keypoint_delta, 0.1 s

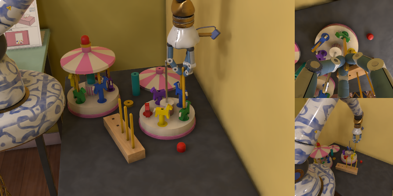R 84 541 972, 1 100 2, -54 3 -84, 1, tips 0 -6 145, 10 5 146, -8 3 146. Base. Camera 759, -2 55 84, 100 4 0

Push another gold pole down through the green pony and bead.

R500508500497501496502501504t500503498i491496495m511498494 B500500500
